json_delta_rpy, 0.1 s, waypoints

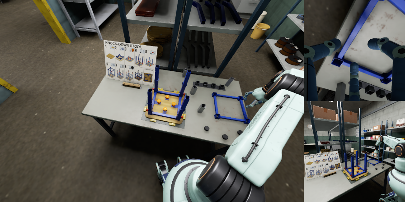R 318 -587 90, 1 1 -100, 39 92 1, 54, tips 0 -35 146, 30 18 146, -30 17 146. Base. Camera 42 195 783, 54 -12 -84, -21 -98 0

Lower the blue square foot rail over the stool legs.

{"arm": {"position": {"x": 0.0, "y": 0.0, "z": -3.0}, "rotation": {"roll": -0.1, "pitch": 0.0, "yaw": 0.0}, "thumb": {"thumb_x": 0.0, "thumb_y": 0.6, "thumb_z": 0.0}, "index": {"index_x": 1.1, "index_y": 0.5, "index_z": -0.1}, "middle": {"middle_x": -0.1, "middle_y": 0.0, "middle_z": -0.1}}, "base": {"forward": 0.2, "left": 0.2, "turn_left": 0.0}}
